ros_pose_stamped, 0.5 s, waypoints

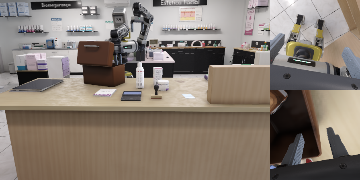R 497 -406 1096, 8 3 -100, -35 94 0, 44. L 279 -17 1326, 0 0 -100, 0 -100 0, 110. Camera 1740 -1332 1305, -73 63 -26, 66 75 -2
right_pose: {position: {x: 0.4966, y: -0.4062, z: 1.0958}, orientation: {x: -0.177, y: 0.983, z: 0.007, w: 0.043}}
right_gripper: {position: 0.0443}
left_pose: {position: {x: 0.2792, y: -0.0173, z: 1.3258}, orientation: {x: 1.000, y: 0.001, z: -0.001, w: 0.001}}
left_gripper: {position: 0.1100}

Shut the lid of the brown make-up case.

right_pose: {position: {x: 0.4972, y: -0.4056, z: 1.0578}, orientation: {x: -0.178, y: 0.983, z: 0.007, w: 0.043}}
left_pose: {position: {x: 0.2790, y: -0.0174, z: 1.3259}, orientation: {x: 1.000, y: 0.001, z: -0.001, w: 0.001}}
